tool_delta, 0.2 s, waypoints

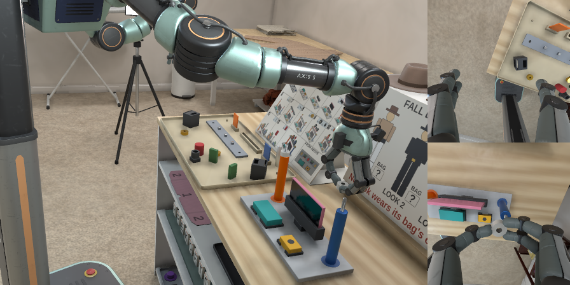R 308 448 806, 1 100 -1, 47 -1 -88, 14, tips 0 -17 129, 12 14 131, -12 13 131. L -89 425 1640, 0 100 1, 60 0 -80, 126, tips 0 75 145, 12 -74 147, -12 -74 147. Base. Camera 643, 3 41 91, 100 -8 0

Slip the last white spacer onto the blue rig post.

R500498498500500500486t500504498i500495497m500494497 L500498501500500500500 B497480500
